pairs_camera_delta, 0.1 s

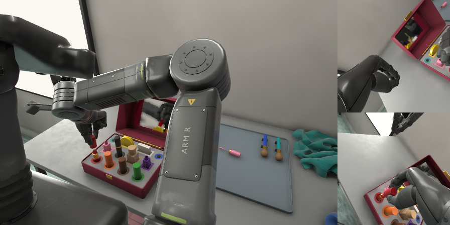R -248 82 658, -1 84 54, -6 -53 84, 16, tips 15 31 124, 23 62 125, 7 62 126, -10 42 56, -22 41 52. L -355 -60 728, 0 85 53, -72 37 -58, 0, tips 15 -42 124, 24 -50 125, 6 -50 125, -10 -42 60, -21 -41 54. Base. Camera 559, 0 -85 -53

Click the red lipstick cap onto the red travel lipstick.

R: position x=+0 y=+3 z=+1 rotation rx=+0.1 ry=+0.0 rz=-0.1 grip=-15 thumb thumb_x=+0 thumb_y=+9 thumb_z=-2 index index_x=-1 index_y=-3 index_z=-1 middle middle_x=+0 middle_y=-5 middle_z=-2 ring ring_x=+0 ring_y=+0 ring_z=+0 little little_x=+1 little_y=+0 little_z=+0 | L: position x=+0 y=+0 z=+0 rotation rx=+0.0 ry=+0.0 rz=-0.1 grip=+1 thumb thumb_x=+0 thumb_y=-3 thumb_z=-1 index index_x=-1 index_y=+2 index_z=-1 middle middle_x=+0 middle_y=+1 middle_z=-1 ring ring_x=+0 ring_y=+0 ring_z=+0 little little_x=+0 little_y=+0 little_z=+0 | base forward=+0 left=+0 turn_left=+0.0
